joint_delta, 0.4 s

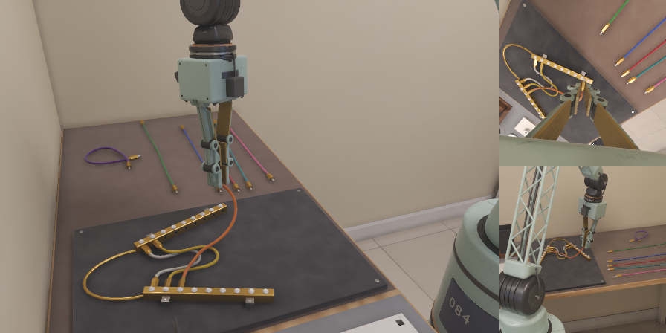R joints 37 26 117 13 42 7, 554 -335 115, 3 16 -99, -81 -58 -12, 11. Torso joints 7. Base. Camera 751 384 547, -31 -82 -48, -94 34 2

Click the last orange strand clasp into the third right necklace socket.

R466472537503480417489 B500500500
